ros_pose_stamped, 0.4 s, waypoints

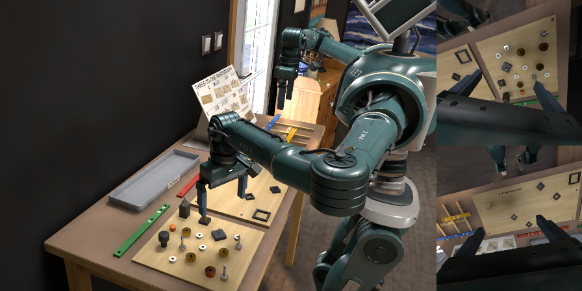R 332 -118 263, 0 0 -100, 0 100 0, 110. L 362 356 133, 2 -8 -100, 51 86 -6, 110. Base. Camera 102 1058 642, 33 -84 -43, -92 -39 4
right_pose: {position: {x: 0.3319, y: -0.1175, z: 0.2634}, orientation: {x: 0.000, y: -1.000, z: 0.000, w: 0.000}}
right_gripper: {position: 0.1100}
left_pose: {position: {x: 0.3617, y: 0.3556, z: 0.1332}, orientation: {x: 0.262, y: 0.964, z: -0.035, w: 0.020}}
left_gripper: {position: 0.1100}
base: {forward: 0.0000, left: 0.0000, turn_left: 0.000}

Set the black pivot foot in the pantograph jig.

right_pose: {position: {x: 0.3321, y: -0.1176, z: 0.2637}, orientation: {x: 0.000, y: -1.000, z: 0.000, w: 0.000}}
left_pose: {position: {x: 0.3758, y: 0.3380, z: 0.1194}, orientation: {x: 0.361, y: 0.933, z: -0.001, w: 0.007}}
